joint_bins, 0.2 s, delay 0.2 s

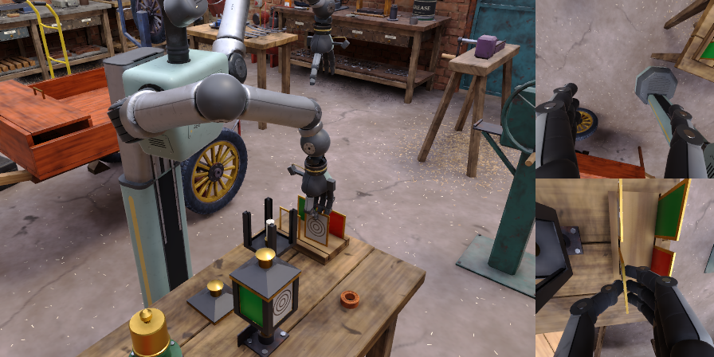R joints 115 18 -119 104 -58 16 98, 513 -43 153, 3 10 -99, 21 97 11, 0, tips 0 -9 145, 23 7 147, 0 7 146, -23 7 147. L joints 16 142 -5 121 -73 50 -152, 331 453 395, 0 0 -100, 0 -100 0, 126, tips 0 76 145, 23 -74 147, 0 -74 147, -23 -74 147. Torso joints 723. Base. Camera 848 -1053 870, -38 78 -50, 90 43 -1

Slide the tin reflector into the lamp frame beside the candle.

142 129 130 125 124 147 97 0 128 128 128 128 128 128 128 128 128 128 128 128 128 128 128 128 128 129 128 255 128 128 128 128 128 128 128 128 128 128 128 128 127 128 128 128
